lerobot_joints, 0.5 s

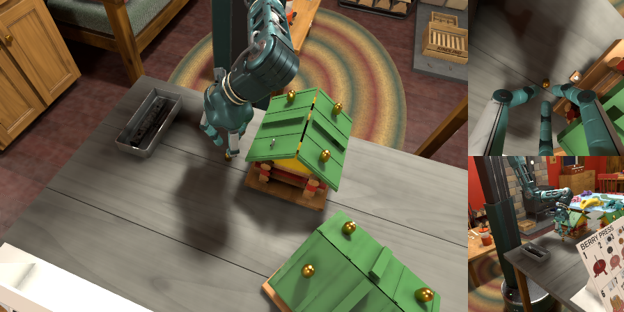R joints 7 12 84 -40 -105 -82, 421 -111 65, 0 0 -100, 38 92 0, 24, tips 0 -21 152, 17 10 152, -18 10 152. Torso joints 790. Base. Camera 818 -150 590, -56 8 -82, 10 99 2
{"j1.pos": 7.0, "j2.pos": 12.4, "j3.pos": 83.7, "j4.pos": -39.9, "j5.pos": -104.7, "j6.pos": -82.2, "grip.pos": 16, "thumb_x.pos": 0.0, "thumb_y.pos": -20.6, "thumb_z.pos": 152.1, "index_x.pos": 17.5, "index_y.pos": 10.1, "index_z.pos": 152.3, "middle_x.pos": -17.6, "middle_y.pos": 10.2, "middle_z.pos": 152.2, "t1.pos": 789.6, "forward.pos": 0.0, "left.pos": 0.0, "turn_left.pos": 0.0}

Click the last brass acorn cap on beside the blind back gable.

{"j1.pos": 7.1, "j2.pos": 12.8, "j3.pos": 75.0, "j4.pos": -38.5, "j5.pos": -98.0, "j6.pos": -76.7, "grip.pos": 17, "thumb_x.pos": 0.0, "thumb_y.pos": -20.2, "thumb_z.pos": 151.9, "index_x.pos": 16.9, "index_y.pos": 9.9, "index_z.pos": 151.8, "middle_x.pos": -17.1, "middle_y.pos": 9.9, "middle_z.pos": 151.7, "t1.pos": 789.6, "forward.pos": -0.1, "left.pos": 0.0, "turn_left.pos": 0.0}
